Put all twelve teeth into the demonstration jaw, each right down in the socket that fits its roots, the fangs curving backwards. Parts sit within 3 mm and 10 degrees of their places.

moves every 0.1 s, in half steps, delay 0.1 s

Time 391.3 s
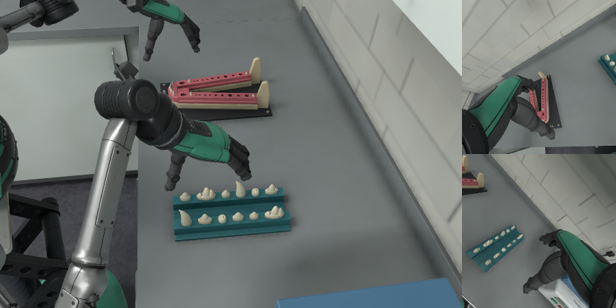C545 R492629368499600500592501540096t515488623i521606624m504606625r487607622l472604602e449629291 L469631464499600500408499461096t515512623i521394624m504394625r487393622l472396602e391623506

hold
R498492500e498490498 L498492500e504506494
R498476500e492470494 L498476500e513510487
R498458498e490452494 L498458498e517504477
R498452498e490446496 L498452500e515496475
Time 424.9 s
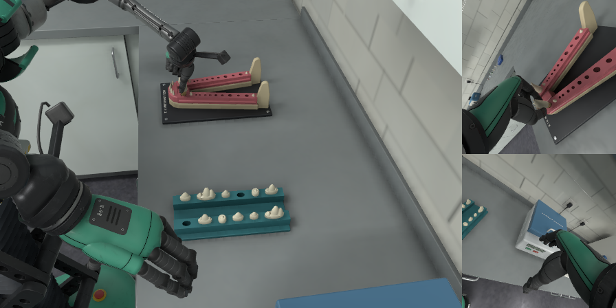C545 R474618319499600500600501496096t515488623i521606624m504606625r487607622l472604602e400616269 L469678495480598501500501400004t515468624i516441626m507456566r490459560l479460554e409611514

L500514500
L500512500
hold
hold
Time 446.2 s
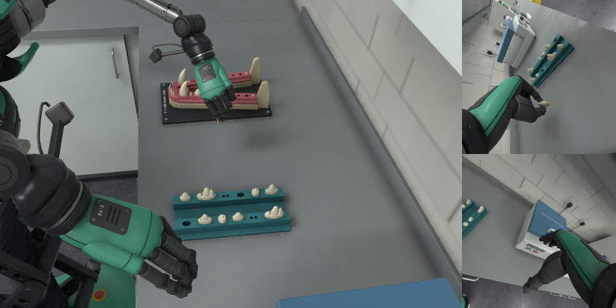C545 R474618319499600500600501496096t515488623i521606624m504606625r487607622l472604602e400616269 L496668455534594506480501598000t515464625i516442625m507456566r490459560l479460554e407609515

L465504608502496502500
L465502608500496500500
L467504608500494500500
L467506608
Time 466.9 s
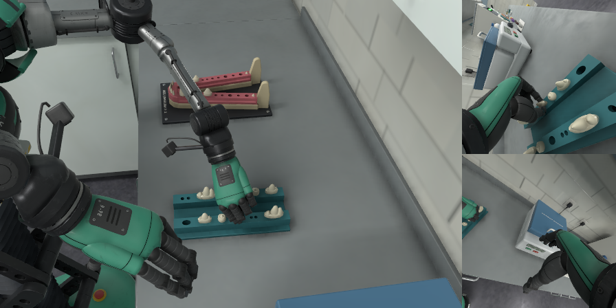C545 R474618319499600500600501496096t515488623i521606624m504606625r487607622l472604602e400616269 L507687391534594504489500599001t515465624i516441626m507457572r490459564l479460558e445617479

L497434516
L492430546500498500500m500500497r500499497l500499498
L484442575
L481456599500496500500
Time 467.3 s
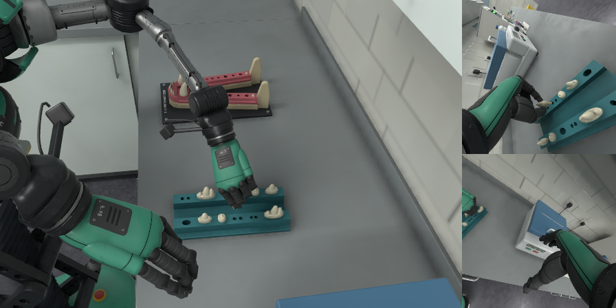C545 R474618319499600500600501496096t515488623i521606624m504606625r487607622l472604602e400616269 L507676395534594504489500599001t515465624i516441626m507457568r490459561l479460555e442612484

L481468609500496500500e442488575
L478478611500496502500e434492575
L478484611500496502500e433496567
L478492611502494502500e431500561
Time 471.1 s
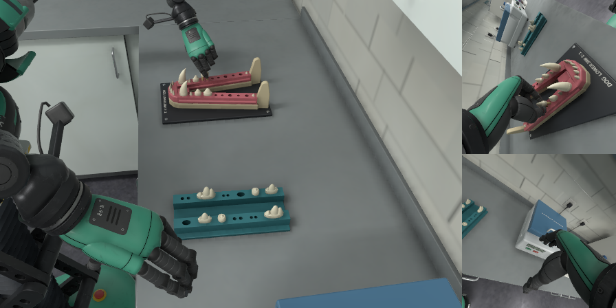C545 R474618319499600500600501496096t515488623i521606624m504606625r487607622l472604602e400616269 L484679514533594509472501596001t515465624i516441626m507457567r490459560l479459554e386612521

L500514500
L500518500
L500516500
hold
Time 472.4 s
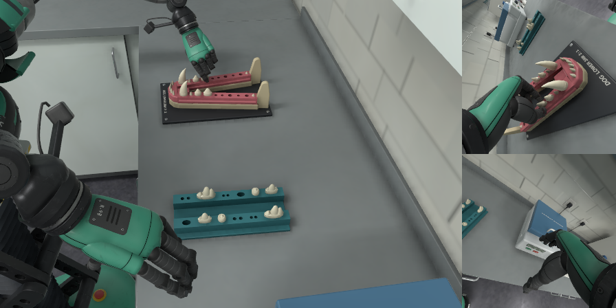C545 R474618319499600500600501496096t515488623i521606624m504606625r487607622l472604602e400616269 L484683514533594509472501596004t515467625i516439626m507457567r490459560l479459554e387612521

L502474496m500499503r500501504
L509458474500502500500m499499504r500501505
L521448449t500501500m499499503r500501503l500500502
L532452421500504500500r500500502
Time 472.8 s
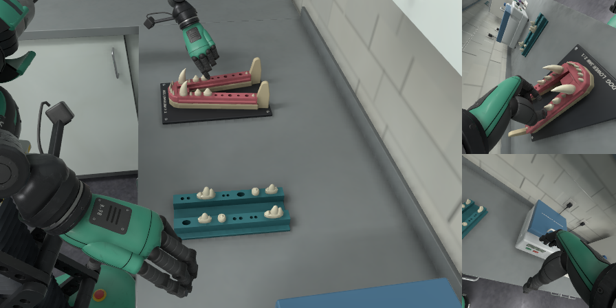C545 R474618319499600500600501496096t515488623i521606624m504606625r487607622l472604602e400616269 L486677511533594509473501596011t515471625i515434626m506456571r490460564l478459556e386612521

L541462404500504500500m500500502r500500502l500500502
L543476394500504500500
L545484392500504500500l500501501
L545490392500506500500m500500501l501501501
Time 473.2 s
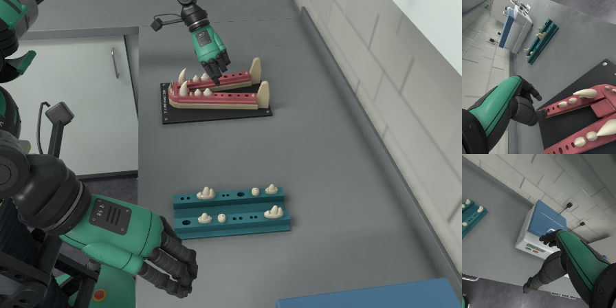C545 R474618319499600500600501496096t515488623i521606624m504606625r487607622l472604602e400616269 L494670492533594508476500597011t515471625i515434626m506456573r490460566l478460558e392612520

L545492392500506500500
L543496392500506500500m500501501e565500477
L543496392e565496473
L545496392500504498500m500500501e570498467
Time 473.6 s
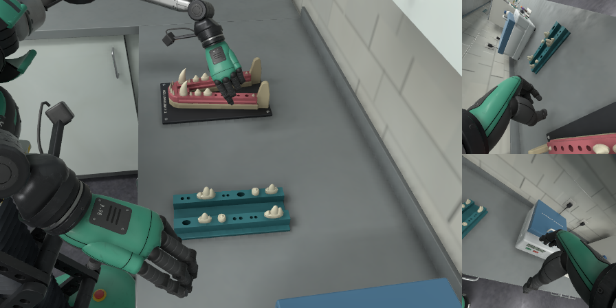C545 R474618319499600500600501496096t515488623i521606624m504606625r487607622l472604602e400616269 L503669469533594507480500598011t515471625i515434626m506456574r490460566l479460559e405613516

L543500392500506498500e574502460
L543502392500506500500e574502454
L545500392500506500500e575500446
L543506394500506500500e571504441
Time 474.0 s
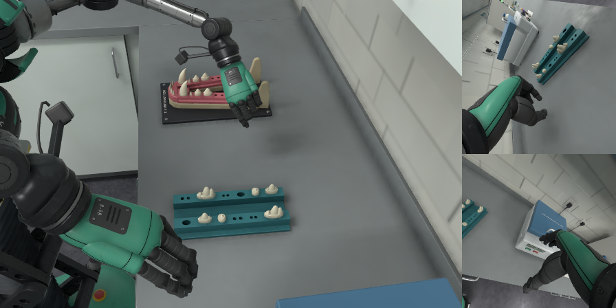C545 R474618319499600500600501496096t515488623i521606624m504606625r487607622l472604602e400616269 L513669447533594506483500599011t515471625i515434626m506456574r490460566l479460559e420613508

L543506394e567504435
L543512394500504498500e568506427
L543516394500506498500e562508421
L539526406e554514423
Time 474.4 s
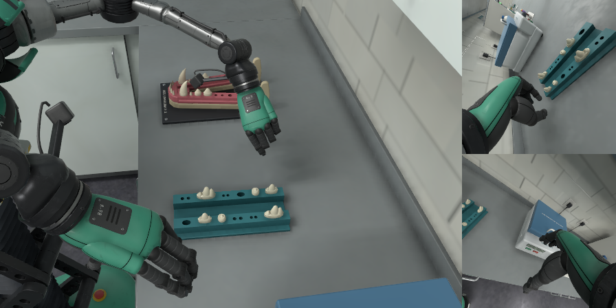C545 R474618319499600500600501496096t515488623i521606624m504606625r487607622l472604602e400616269 L522671425533594505487500599011t515471625i515434626m506456574r490460566l479460559e435613495

L532528421e541516432
L521532449500502498500e526516451
L511528475
L504518492
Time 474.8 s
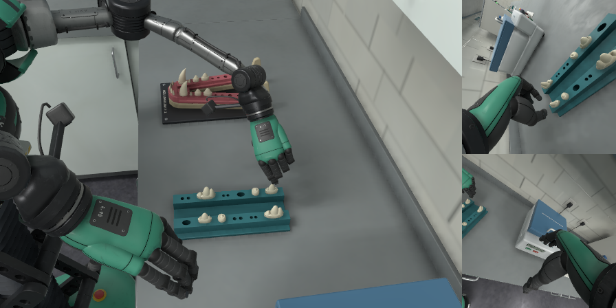C545 R474618319499600500600501496096t515488623i521606624m504606625r487607622l472604602e400616269 L528677411533594504489499599011t515471625i515434626m506456574r490460566l479460559e444616480

hold
hold
hold
hold
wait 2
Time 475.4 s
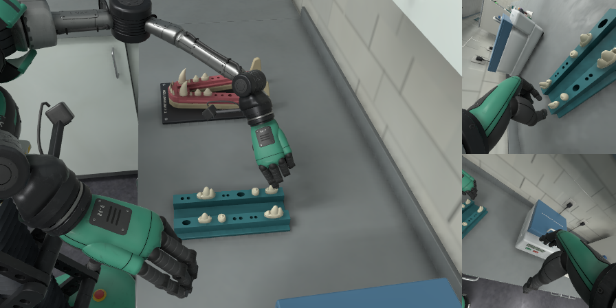C545 R474618319499600500600501496096t515488623i521606624m504606625r487607622l472604602e400616269 L528678410534594504489500599011t515471625i515434626m506456574r490460566l479460559e444618479

L498506502
L498516502498500500500
L498528502
L500532502
L500532500
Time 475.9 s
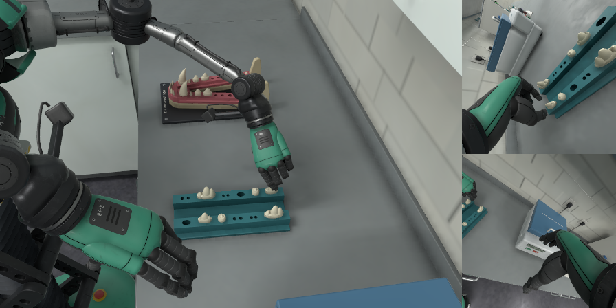C545 R474618319499600500600501496096t515488623i521606624m504606625r487607622l472604602e400616269 L528681410534594503489500599011t515471625i515434626m506456574r490460566l479460559e444619479

L500530500
L500522500
L498514500
L500506500
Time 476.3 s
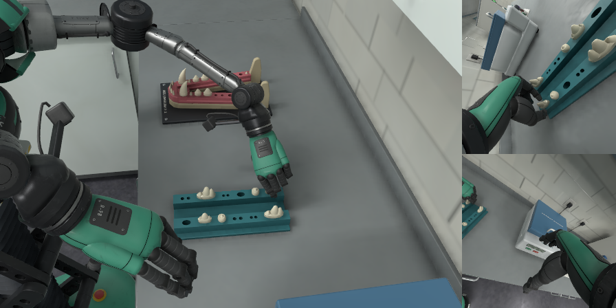C545 R474618319499600500600501496096t515488623i521606624m504606625r487607622l472604602e400616269 L528688410534594503489500599011t515471625i515434626m506456574r490460566l479460559e444623478

hold
hold
hold
Lt500494500i500507500
hold
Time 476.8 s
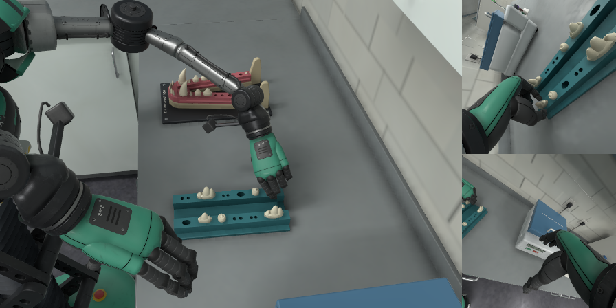C545 R474618319499600500600501496096t515488623i521606624m504606625r487607622l472604602e400616269 L528689410534594503489500599009t515470625i515435626m506456574r490460566l479460559e444623478

Lt500494500i501508500
Lt500495500i501508500
Lt501497499i501505498
Lt501493498i502508497m500500497r500500498l500500499
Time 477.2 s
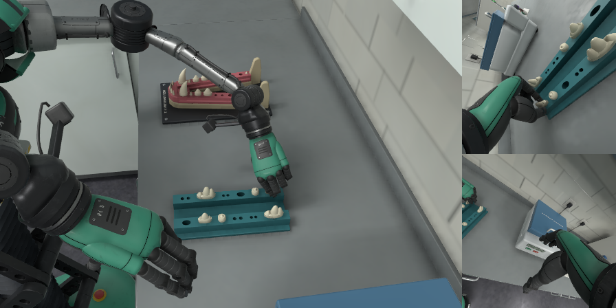C545 R474618319499600500600501496096t515488623i521606624m504606625r487607622l472604602e400616269 L528688410534594503489501599002t515466625i516441627m506456574r490460566l479460559e444623478

L500494500t501493497i501507497r500500497l500500497
L498482500i501506498m500500497
L498464502m500500497r500500497l500500498
L496442508m500500497r500500497l500500498e497468516
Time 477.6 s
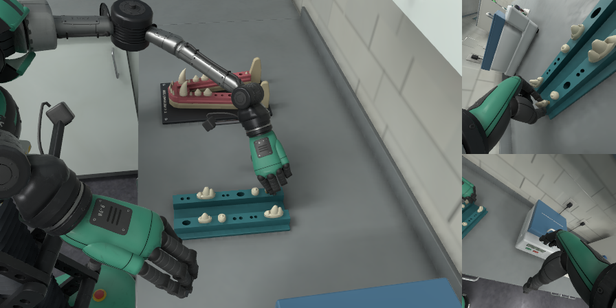C545 R474618319499600500600501496096t515488623i521606624m504606625r487607622l472604602e400616269 L528686410534594503489500599002t515466624i516442626m506456571r491460563l479460556e444622478

L491434530e488464533
L477440561500502500500t500494499m500500497r499499498l500499498e473470557
L466458586e458482572
L463468600500504502500e448488574
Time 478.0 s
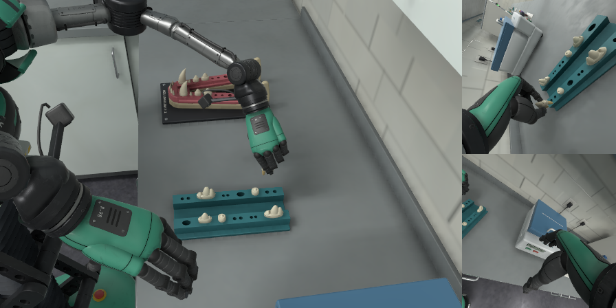C545 R474618319499600500600501496096t515488623i521606624m504606625r487607622l472604602e400616269 L525674419534594503490500599002t515466624i516442626m506456568r490460560l479460554e441616485

L461480606500504502500t501494498m500500499r500499499e444494569
L461488606500504502500e443498563
L459494606500504500500e437500561
L461498606500506500500e439500553
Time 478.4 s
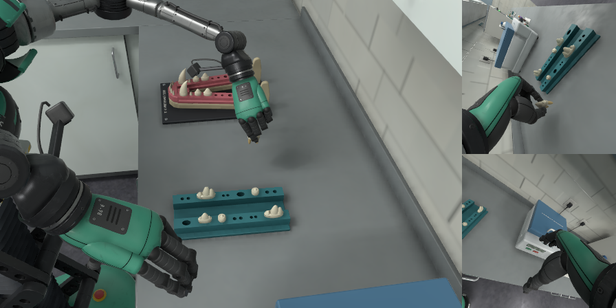C545 R474618319499600500600501496096t515488623i521606624m504606625r487607622l472604602e400616269 L517670440534594502492501600002t515466624i516442626m506456566r490459560l478459554e430615500

L461500606
L461500606500504502500
L461500606500504502500
L459504606500504502500
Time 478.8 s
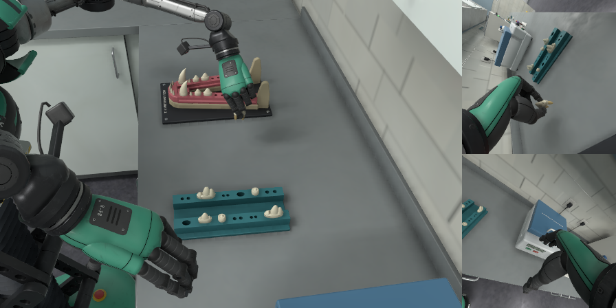C545 R474618319499600500600501496096t515488623i521606624m504606625r487607622l472604602e400616269 L508670462534594501495501600002t515466624i516442626m506456566r490459559l478459554e417615510

L461506606500504502500
L461508606500504500500
L463512598502504500500
L468514587
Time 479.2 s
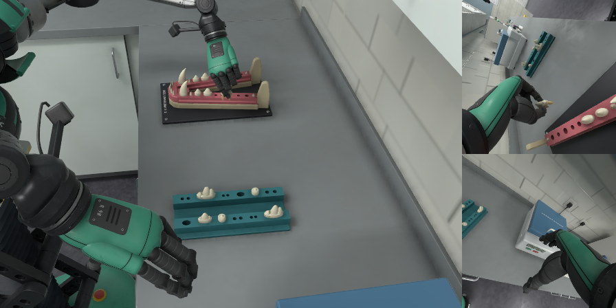C545 R474618319499600500600501496096t515488623i521606624m504606625r487607622l472604602e400616269 L500671483534594500498501600002t515466624i516442626m506456566r490459559l478459554e406615516

L475518567500502502500
L484522543
L493518520
L498508506
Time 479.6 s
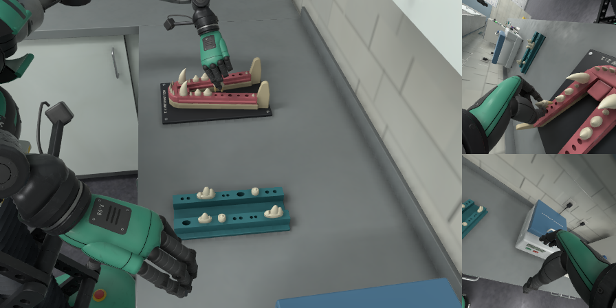C545 R474618319499600500600501496096t515488623i521606624m504606625r487607622l472604602e400616269 L495675495534594499499501600002t515466624i516442626m506456566r490459559l478459554e401615517

hold
L500500500
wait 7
L500500498
hold
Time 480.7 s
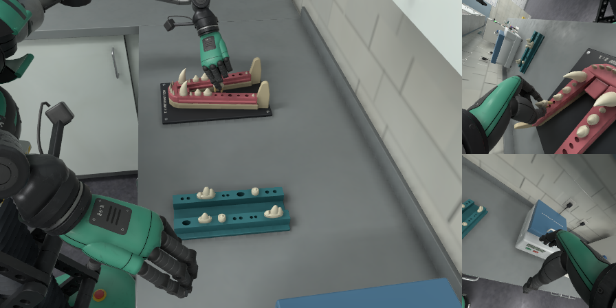C545 R474618319499600500600501496096t515488623i521606624m504606625r487607622l472604602e400616269 L495676496534594499499501600002t515466624i516442626m506456566r490459559l478459554e401615517

hold
hold
L500502500498500498500
L500506498496500498500
L500510500t502494499
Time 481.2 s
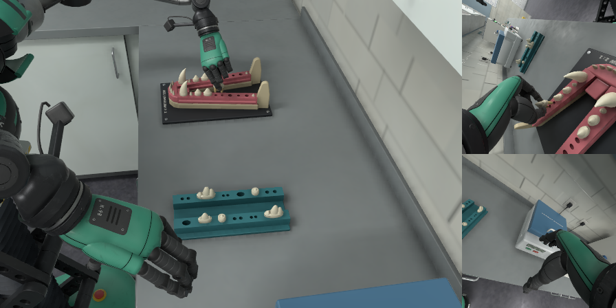C545 R474618319499600500600501496096t515488623i521606624m504606625r487607622l472604602e400616269 L496676495534594499499501600002t515466624i516442626m506456566r490459559l478459554e401615517

L500510500
L500512500
L500514500e506498498
L500516500e504496498
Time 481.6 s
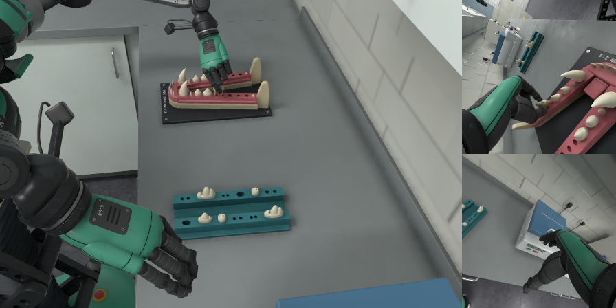C545 R474618319499600500600501496096t515488623i521606624m504606625r487607622l472604602e400616269 L496678495534594498499502600002t516466625i516442626m506456566r490459559l478459554e401616517

L500516500
L498516500
L500512500
hold
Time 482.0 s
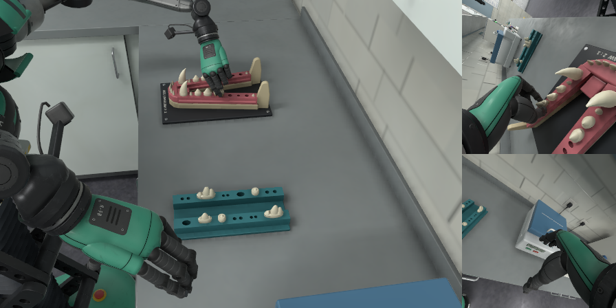C545 R474618319499600500600501496096t515488623i521606624m504606625r487607622l472604602e400616269 L496682495535594498499502600002t516466625i516442626m506456566r490459559l478459554e402616517

hold
hold
Lt500497499i500503499
Lt501500500i500501500
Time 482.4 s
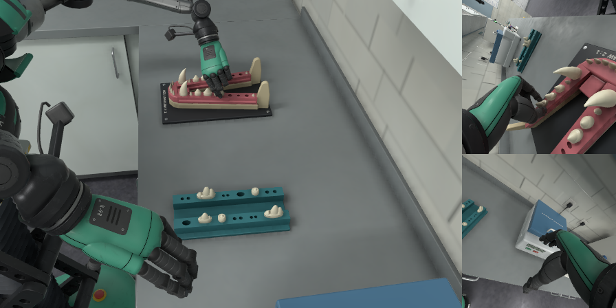C545 R474618319499600500600501496096t515488623i521606624m504606625r487607622l472604602e400616269 L496683495535594498499502600002t516466625i516442626m506456566r490459559l478459554e403616517

Lt500501500i500499500
Lt500502500i500498500
Lt500502500i500498500
L500498500t500503500i500497500
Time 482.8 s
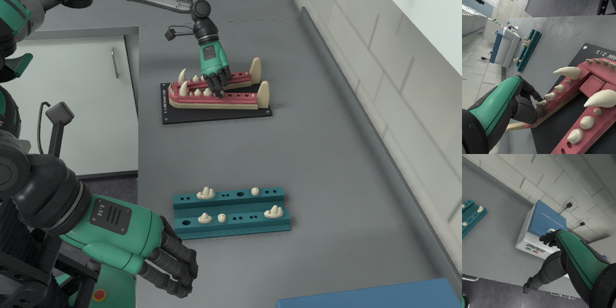C545 R474618319499600500600501496096t515488623i521606624m504606625r487607622l472604602e400616269 L496683495534594498499502600005t516468625i516440626m506456566r490459559l478459554e403616517

L500488500t500504500i499494500m500500502r500500502l500500502
L498474496t500502500i499496500m500501505r500501504l501502503
L497456480r500501505
L496444456500498500500i500500499m500500505r500501503l501501503
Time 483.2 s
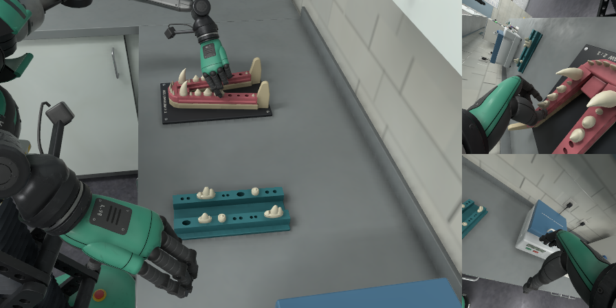C545 R474618319499600500600501496096t515488623i521606624m504606625r487607622l472604602e400616269 L496680495535594498499502600011t516472625i515435626m506456569r490459562l478460555e402615517

L496448426m500500502r500500502l500500502
L495460404500498500500m500500502r500500502
L493474392500498500500l500500502
L492482387500496500500m500500501l500500501
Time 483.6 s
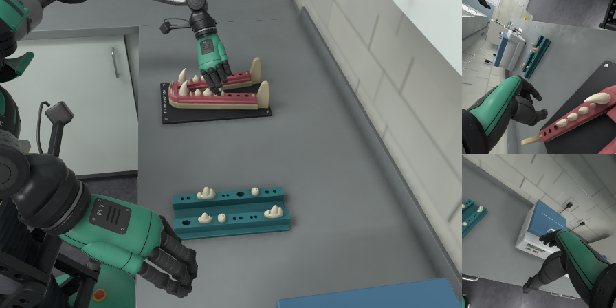C545 R474618319499600500600501496096t515488623i521606624m504606625r487607622l472604602e400616269 L495670479535594499498502600010t516471625i515435625m507457573r490460566l479461558e400613518

L492488387500496500500
L492490387e526496491
L494494386500498500500
L494496386500496500500
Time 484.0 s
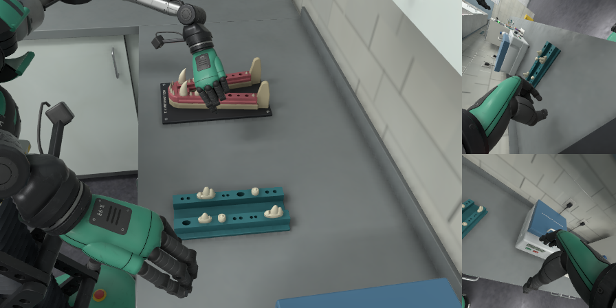C545 R474618319499600500600501496096t515488623i521606624m504606625r487607622l472604602e400616269 L493668459534594500496502600010t516471625i515435625m507457574r490460566l478461559e403613517

L492500385500496500500
L492500387
L492502387500498500500e558496469
L492504387500496500500
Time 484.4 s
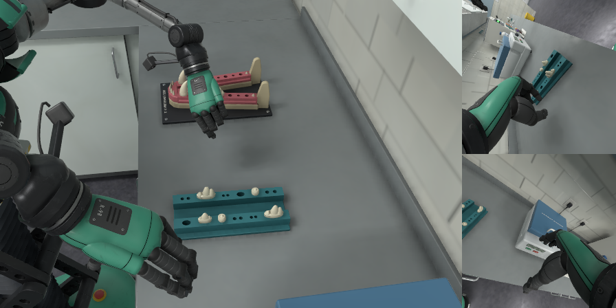C545 R474618319499600500600501496096t515488623i521606624m504606625r487607622l472604602e400616269 L492667435534594501494501600010t516471625i515435625m507457574r490460566l478461559e413614512

L494506388
L494508386500496500500
L492514387
L491518391500496500500
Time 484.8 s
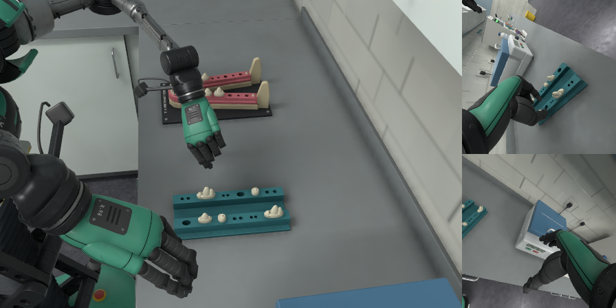C545 R474618319499600500600501496096t515488623i521606624m504606625r487607622l472604602e400616269 L491669412534594503491500600010t516471625i515435625m507457574r490460566l478461559e427614503

L493528406e553508437
L496534422500498498500e543510442
L498536452
L497532476
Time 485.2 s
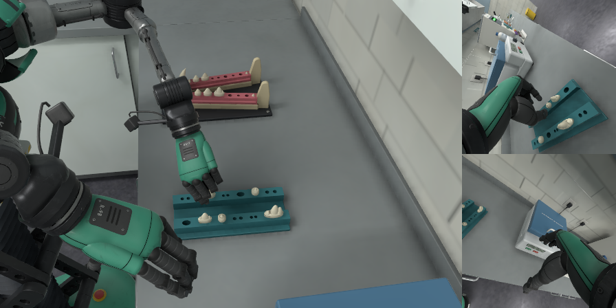C545 R474618319499600500600501496096t515488623i521606624m504606625r487607622l472604602e400616269 L490674392534594504490500599010t516471625i515435625m507457574r490460566l478461559e438615490

L498518494
hold
hold
hold
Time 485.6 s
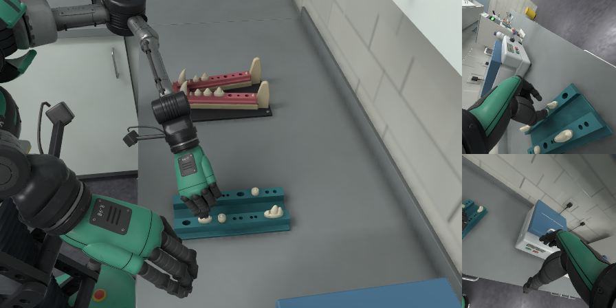C545 R474618319499600500600501496096t515488623i521606624m504606625r487607622l472604602e400616269 L489679389534594504489500599010t516471625i515435625m507457574r490460566l478461559e440618487

hold
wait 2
L502506500
L502514500498498502500
L502526500
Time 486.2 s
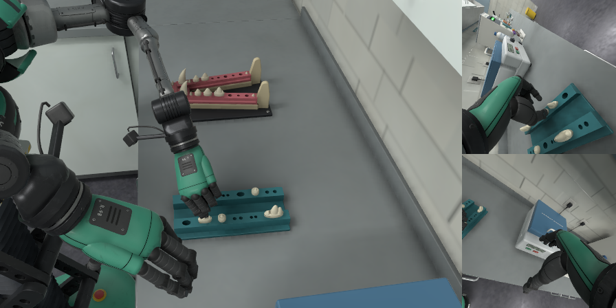C545 R474618319499600500600501496096t515488623i521606624m504606625r487607622l472604602e400616269 L489679389535594504489500599010t516471625i515435625m507457574r490460566l478461559e440618487

L502532500
L500532500
L498528500
L498522500
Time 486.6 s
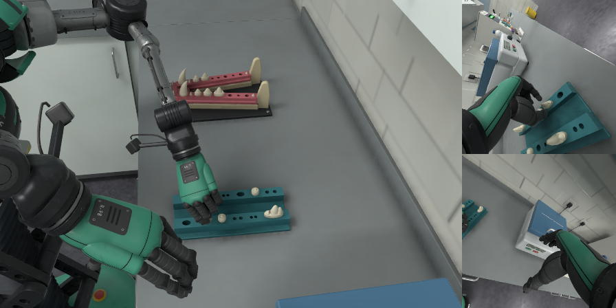C545 R474618319499600500600501496096t515488623i521606624m504606625r487607622l472604602e400616269 L490685389534594503489501599010t516471625i515435625m507457574r490460566l478461559e440621487

L498514500
L500506500
hold
hold
